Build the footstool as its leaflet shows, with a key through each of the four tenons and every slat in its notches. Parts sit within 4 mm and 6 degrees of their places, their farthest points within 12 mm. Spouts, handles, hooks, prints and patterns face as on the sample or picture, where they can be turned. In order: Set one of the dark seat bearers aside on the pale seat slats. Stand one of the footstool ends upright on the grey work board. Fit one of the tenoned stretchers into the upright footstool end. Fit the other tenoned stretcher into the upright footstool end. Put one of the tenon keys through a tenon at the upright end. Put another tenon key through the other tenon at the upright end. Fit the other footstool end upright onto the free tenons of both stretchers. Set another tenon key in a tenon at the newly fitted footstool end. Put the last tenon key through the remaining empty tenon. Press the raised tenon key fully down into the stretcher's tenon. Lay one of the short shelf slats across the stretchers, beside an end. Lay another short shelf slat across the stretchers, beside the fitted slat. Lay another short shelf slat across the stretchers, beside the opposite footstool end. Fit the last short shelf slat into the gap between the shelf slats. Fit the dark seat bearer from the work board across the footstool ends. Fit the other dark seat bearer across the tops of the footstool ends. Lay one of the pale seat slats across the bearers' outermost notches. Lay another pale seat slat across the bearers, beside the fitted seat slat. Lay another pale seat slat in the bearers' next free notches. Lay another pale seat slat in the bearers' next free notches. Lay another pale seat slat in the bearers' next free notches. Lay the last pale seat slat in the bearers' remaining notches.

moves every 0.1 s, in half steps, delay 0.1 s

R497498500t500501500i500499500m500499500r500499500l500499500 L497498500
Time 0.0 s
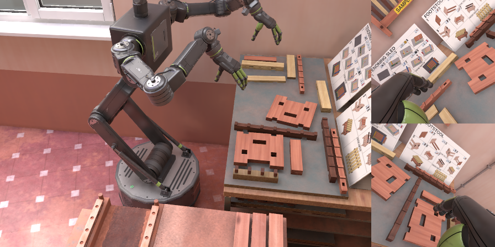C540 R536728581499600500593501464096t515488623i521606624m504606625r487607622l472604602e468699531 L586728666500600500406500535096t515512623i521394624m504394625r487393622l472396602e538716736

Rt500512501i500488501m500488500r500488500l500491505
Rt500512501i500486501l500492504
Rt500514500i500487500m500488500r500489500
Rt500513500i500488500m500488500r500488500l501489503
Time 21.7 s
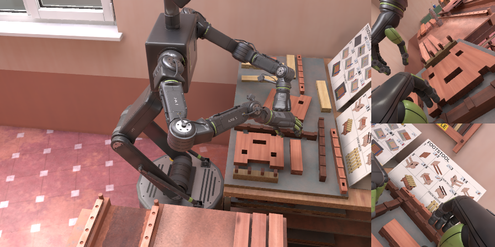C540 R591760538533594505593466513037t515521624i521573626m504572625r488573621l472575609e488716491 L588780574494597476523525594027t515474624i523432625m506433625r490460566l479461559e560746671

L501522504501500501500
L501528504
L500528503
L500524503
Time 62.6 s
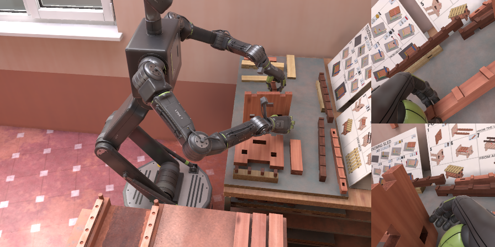C540 R593779581511556582599500487047t514516624i521577625m503577625r488578621l472579609e500743503 L596777633501600502400501506016t512470624i523438625m506439625r490457555l478458551e533744699

L496496484t507463483i498518493m499521489
Rt504502500i501499500 L496496484
L496496482i497516494
Rt505502501 L496496479500500500500t511461482m505518490
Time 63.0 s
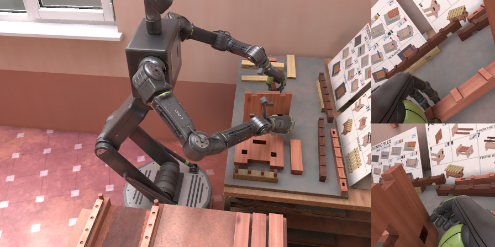C540 R593779582511556582599500487047t514516624i521578625m503577625r488578621l472579609e500743504 L596777631501600502400501506016t509471624i524439625m499440624r490457555l478458551e534744697

Ri500498501 L495496474
L495496472
L495498469
L494498470
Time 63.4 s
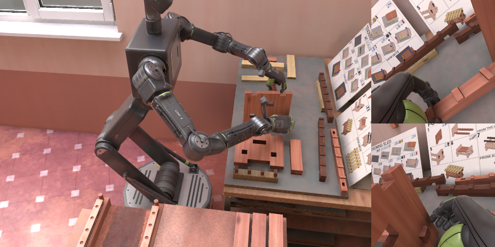C540 R593779581511556582599500487046t515516625i521578626m503577625r488578621l472579609e500743504 L596777627501600502400501506016t512470624i524439625m510440624r490457555l478458551e535745694

L494496470
R497498511 L495496469
Rt505502499 L495496472t511461482i497516494m495520490
L495496474
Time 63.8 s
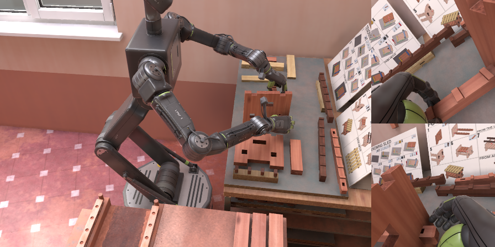C540 R593779581511556582599500487046t515516625i521577626m503577625r488578621l472579609e500743504 L596777622501600503400501506016t511470624i524439625m510440624r490457555l478458551e537745690

L496496482
L496498487
Lt512461481m497520489
Rt504501500 L496496493
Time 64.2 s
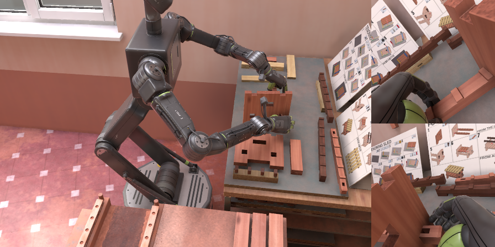C540 R593779581511556582599500487046t515517624i521577626m503577625r488578621l472579609e500743504 L596777619501600503400501506016t512470624i523439625m508440625r490457555l478458551e538746687

hold
hold
R497496508t504501501 L496498496496500501500
R496496504 L497502497493500501500
R496494498 L499506501492502500500
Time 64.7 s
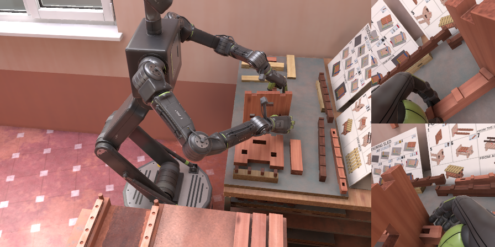C540 R593779581511556582599500487046t515517624i521577626m503577625r488578621l472579609e500743504 L596777620501600502400500506016t514470624i523439625m509440624r490457555l478458551e537746688

R497492491t504500500 L501508507489502500500
R497490486 L501510510487502501500t511461481m496521488
R496490482t499499500 L503512511487502501500
R496492482t497499500i500501500 L503510511487502501500
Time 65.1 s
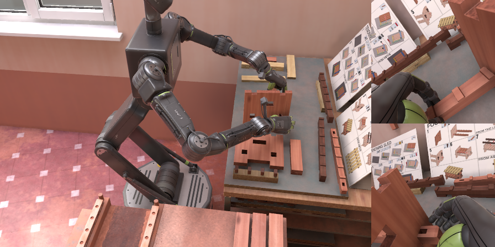C540 R593778579510555583599500487045t519517625i521577626m503577625r488578621l472579609e500742502 L596779620500600494400500508016t515470624i523439625m507440624r490457555l478458551e535747691

R498492483t497499500 L501508510487500501500m502518490e491502520
R497494486 L501506507492500500500t509461481m503517491
R497496491t499500500 L500504503494500500500m499519490
R497496497 Lt504461482m494520489
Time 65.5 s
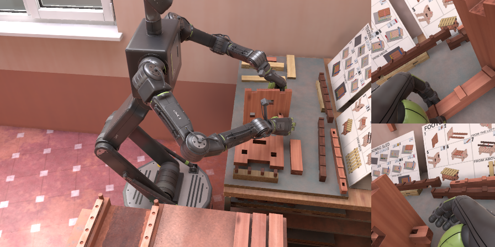C540 R592777576510555583599500487046t516517625i521577626m503577625r488578621l472579609e498740500 L597782622499599486400501509016t520471624i524440625m511440624r490457555l478458551e532748695

hold
hold
hold
Lt502470488i498512496m497516492
Lt501489497i500504499m498505498
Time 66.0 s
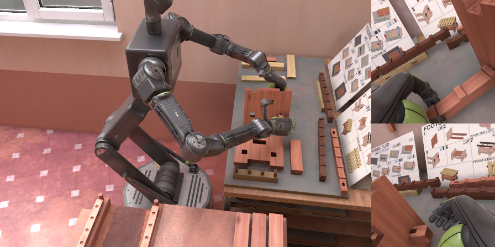C540 R592777575510555583599500487046t516517625i521577626m503577625r488578621l472579609e498740500 L597782622499599485400501509016t519470624i523439625m509440624r490457555l478458551e532748696

Lt500501500i500499500m500499500
Lt500503500i500497500m500497500
Lt500504500i500495500m501496500
Lt498509499i500489500m500489500r500502504l500501504
Lt497506500i500492500m498491501r500501503l500501503
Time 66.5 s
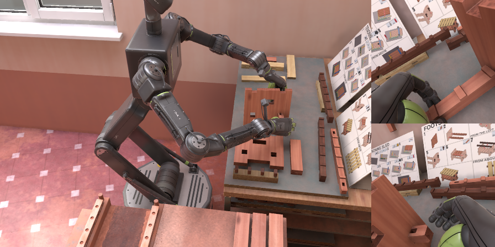C540 R592777575510555583599500487046t516517625i521577626m503577625r488578621l472579609e498740500 L597782622499599485400501509023t519474625i523436625m509437624r490457555l478458551e532748696

Lt497503500r500502506l501502506
R499496501 Ll500500503
R499486501 L499494501t499499500r500500502l500500503
R499472501e502484493 L499488501r500500502
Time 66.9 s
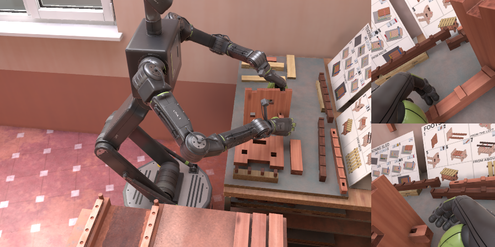C540 R592777575510555583599500487046t516517625i521577626m503577625r488578621l472579609e498740500 L597782622499599485400501509037t516480624i523428625m507428625r490459562l478460557e532748696

R497456500e504476490 L499478501m499500500r500500502l501500502
R497446500 L497470506r500500502
R499452501 L498458516r500500502
R497464503 L499448528500498500500l500501501
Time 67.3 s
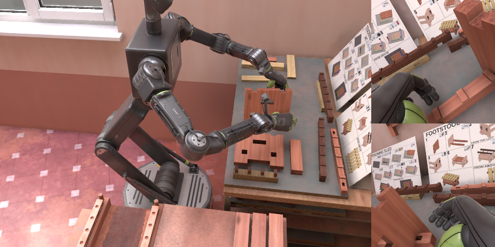C540 R592769575510555583599500487046t516517625i521577626m503577625r488578621l472579609e499736498 L597778622499599485400501509036t515479624i523428625m506428625r490459564l479460559e533747696

R497480503 L499442545500494500500
L496438559503490500500r500500501
L493436573503486500500
L491438580503482500500
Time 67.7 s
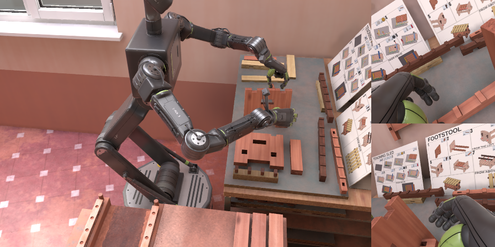C540 R592764575510555583599500487046t516517625i521577626m503577625r488578621l472579609e499735497 L597766631500599485400501504036t515479624i523428625m506428625r490459566l478461560e533742702

L491440586504478502500
L492442588504478502500
L492446590504478502500e482464545
L491452592504478502500e478462546
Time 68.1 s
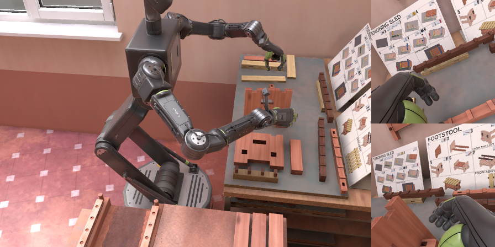C540 R592764575510555583599500487046t516517625i521577626m503577625r488578621l472579609e499735497 L596753650502599488401501489036t515479624i523428625m506428625r490459566l478461560e530735712

L491456595506476500500e475464543
L491460595506476500500
R499498499 L491468586504478502500
L493474576503480503500
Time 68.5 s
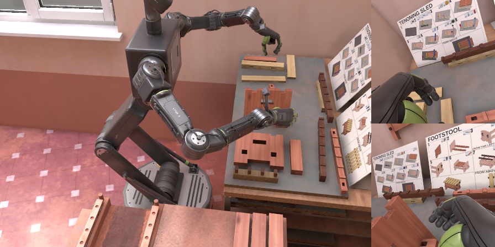C540 R592764575510555583599500487046t516517625i521577626m503577625r488578621l472579609e499735497 L594744671503600491404501472036t515479624i523428625m506428625r490459566l478461560e524727722

L495482555501486501500
L496490534503492500500
L495494515
hold
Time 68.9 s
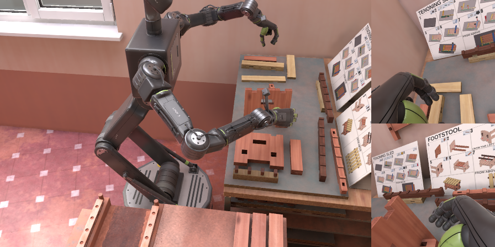C540 R592764575510555583599500487046t516517625i521577626m503577625r488578621l472579609e499735497 L593740683503600493408500461036t515479624i523428625m506428625r490459566l478461560e519724727

hold
L499498499
hold
B501499495
B503498487
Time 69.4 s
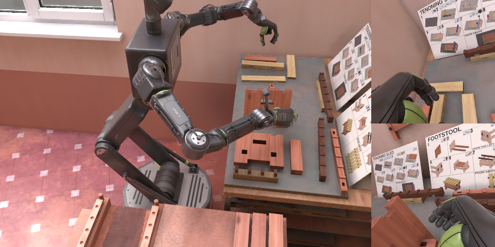C540 R593764575510555583599500487046t516517625i521577626m503577625r488578621l472579609e499735497 L593740684503600494408500461036t515479624i523428625m506428625r490459566l478461560e519723727

B505497477
B506496468
B508494459
B510493451
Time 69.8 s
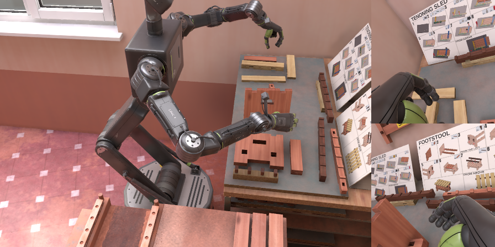C540 R591764565516555582598500481046t516517625i521577626m503577625r488578621l472579609e493735493 L599740674503600493406500467036t515479624i523428625m506428625r490459566l478461560e528723721

B511492444
B512491437
B513490432
B514490427
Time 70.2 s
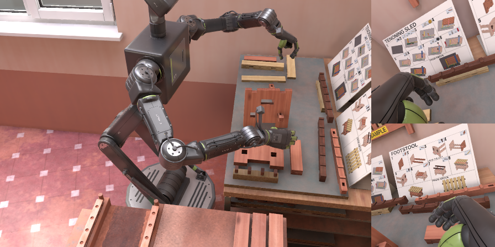C540 R586764539529555578594500465046t516517625i521577626m503577625r488578621l472579609e477735484 L611740645502600493401500483036t515479624i523428625m506428625r490459566l478461560e549723703

B515489424
B516488421
B516488419
B516488419
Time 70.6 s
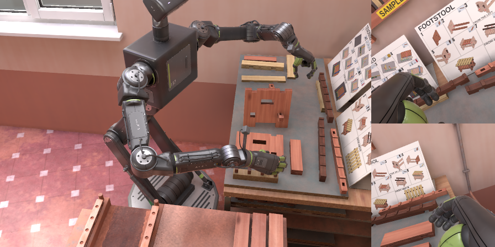C540 R571764505546555569583500445046t516517625i521577626m503577625r488578621l472579609e452735477 L620740602500600493400500506036t515479624i523428625m506428625r490459566l478461560e573723674

B515488420
B515489422
B514490425
B514490429
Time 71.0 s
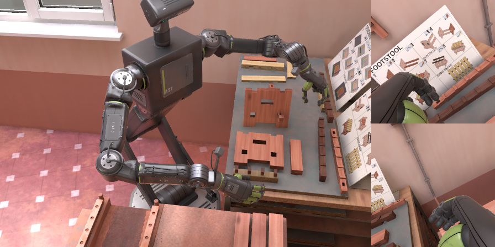C540 R547764474562555556567500426046t516517625i521577626m503577625r488578621l472579609e425735475 L618740556498600493405500530036t515479624i523428625m506428625r490459566l478461560e589723637

B513490434
B512491440
B510493447
B509494455
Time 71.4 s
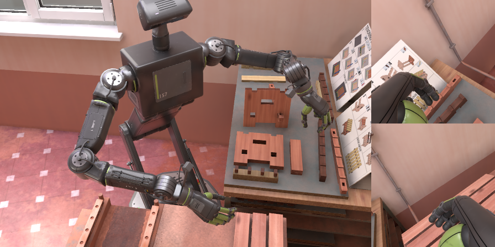C540 R521764453572555543551500414046t516517625i521577626m503577625r488578621l472579609e402735479 L608740519497600494413500549036t515479624i523428625m506428625r490459566l478461560e596723604

B508495463
B506496472
B504497481
B502499491
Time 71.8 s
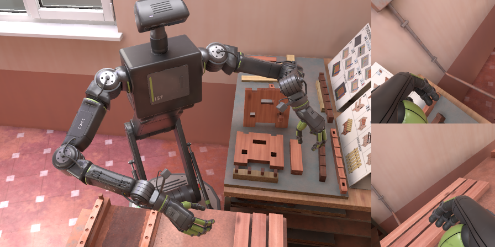C540 R505764443576555534540500409046t516517625i521577626m503577625r488578621l472579609e390735483 L599740499496600494419501559036t515479624i523428625m506428625r490459566l478461560e597723584

hold
hold
hold
R499498501
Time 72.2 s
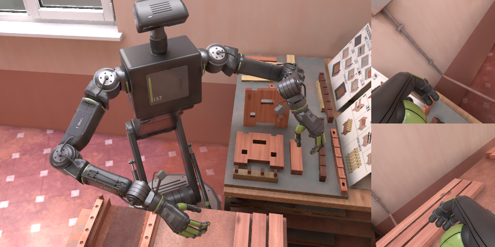C540 R503764442577555533539500408046t516517625i521577626m503577625r488578621l472579609e388735484 L597740496496600494420501560036t515479624i523428625m506428625r490459566l478461560e597723582

hold
hold
hold
L500498503t500498500i500501500m500501500
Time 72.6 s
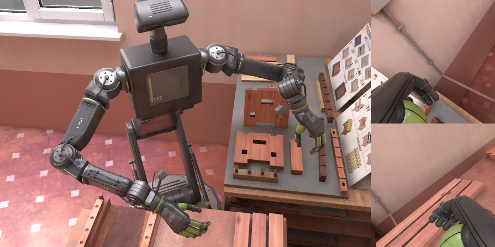C540 R503764442577555533539500408046t516517625i521577626m503577625r488578621l472579609e389735484 L597740496496600494420500560036t515479624i523428625m506428625r490459566l478461560e597723582

L508502509500498500500t500495499i500502499m500502499
L519508517501494499500t501485497i500507499m500507498r500500498l501500498
L538518528501488499500t500495499i500502500m500502499r500501500l501500500
L553528538501484499500t501488497i499506499m500506498r500500498l500500498
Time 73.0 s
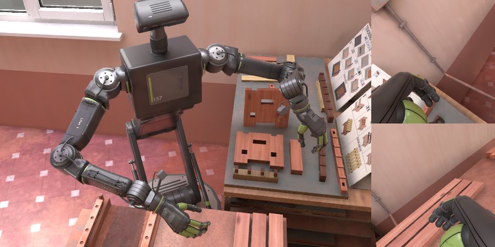C540 R503764442577555533539500408046t516517625i521577626m503577625r488578621l472579609e389735484 L601742498497600495418501558022t516470623i523432625m506433624r490459565l479461559e598723584

L564538547501480499500t499507502i500498501m500498502r500500501l500500501
L570546550503478497500m500497502
L572552550503478497500
L570554550504478499500m500499500
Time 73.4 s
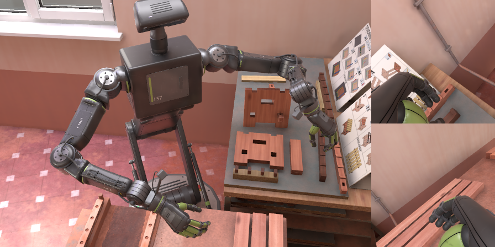C540 R503764442577555533539500408046t516517625i521577626m503577625r488578621l472579609e388735484 L616751508499600496410501545028t515474624i523431625m506431625r490460566l479461559e598720595

L568558548504478499500
L566562545503478497500
L563564545503480497500
L561564544501480499500
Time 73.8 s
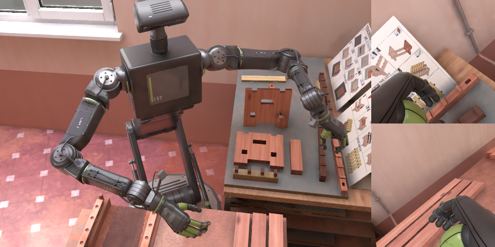C540 R503764442577555533539500408046t516517625i521577626m503577625r488578621l472579609e389735484 L631765519500600499404501529030t515476625i523431626m506431625r490460566l479461560e598718603

L556560541501482499500
L546554534501486499500
L531538523501490499500
L518522513501492499500
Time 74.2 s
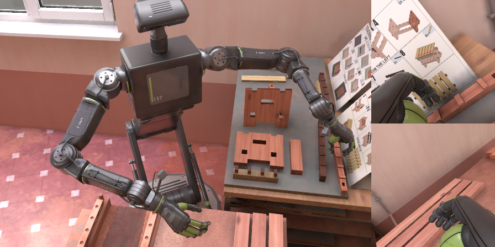C540 R503764442577555533539500408046t516517625i521577626m503577625r488578621l472579609e389735484 L643778527500600500402500518030t515476625i523431626m506431625r490460566l479461560e597718605

L508508506
hold
hold
hold
hold
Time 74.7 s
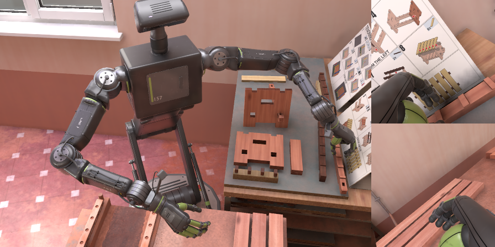C540 R503764442577555533539500408046t516517625i521577626m503577625r488578621l472579609e389735484 L645780528501600501401501515030t515476625i523431626m506431625r490460566l479461560e597720605

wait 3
L497500503
L497506506
L497516508
L497522511
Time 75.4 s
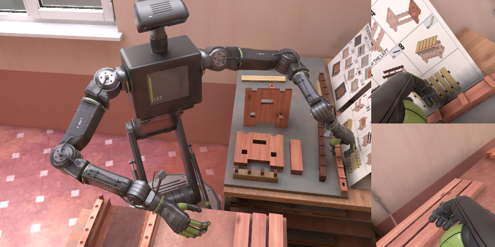C540 R503764442577555533539500408046t516517625i521577626m503577625r488578621l472579609e389735484 L645781528501600500401501515030t515476625i523431626m506431625r490460566l479461560e597720605

L497524508
L498520504500500500500
L497516503
L497508500
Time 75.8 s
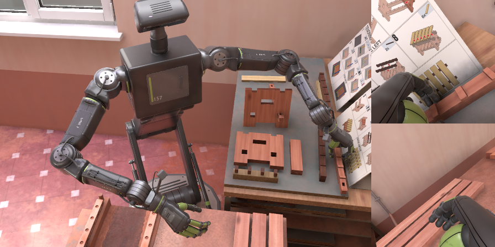C540 R503764442577555533539500408046t516517625i521577626m503577625r488578621l472579609e389735484 L645787530501600501401501515030t515476625i523431626m506431625r490460566l479461560e597721605

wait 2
L499496501
hold
Lt500494500i500506500m500505500
hold
Lt500494500i500506500m500505500
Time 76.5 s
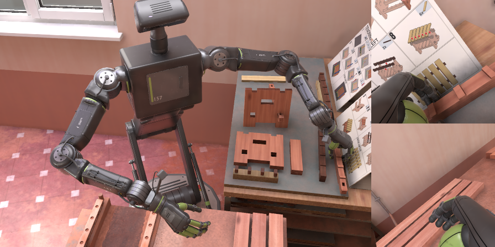C540 R503764442577555533539500408046t516517625i521577626m503577625r488578621l472579609e389735484 L645788530501600501401501515027t515474625i523432626m506432625r490460566l479461560e597722605

Lt500495500i500501500m500505500
Lt500500499m500503500
Lt501490497i499506498m500504498r500500499l500500499
Lt502481494i499511497m500508496r500500497l500500497
Lt503474491i498513496m500511495l501500497
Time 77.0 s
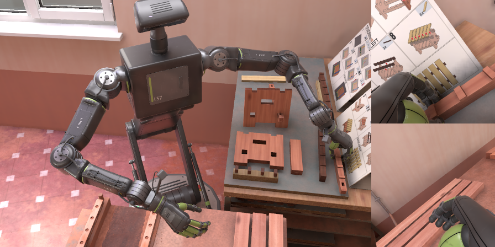C540 R503764442577555533539500408046t516517625i521577626m503577625r488578621l472579609e389735484 L645788530501600501401501515019t515470624i523437626m506437626r490460566l479461559e597722605

Lr500500497l501499497
L499494501r500500497l501499497
L499488501t502476491i499513496r500500497
L499478501m499511495r500500497l500500498
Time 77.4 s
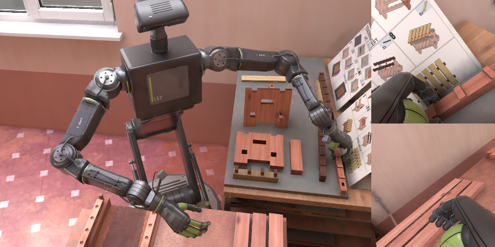C540 R503764442577555533539500408046t516517625i521577626m503577625r488578621l472579609e389735484 L645788530501600501401501515016t515469624i523437626m507437625r490460562l479460555e597722605

L499468501
L497464503r500499497l500500498
L496462501
L497468500
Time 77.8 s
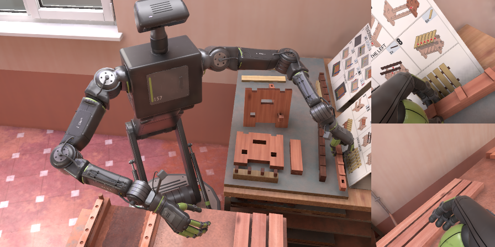C540 R503764442577555533539500408046t516517625i521577626m503577625r488578621l472579609e388735484 L645783530501600501401501515016t515469624i525438626m507437625r491460558l479460553e597719606

L499476501t503476491r499499499l500499499
hold
hold
L497496500r500499499l500499499
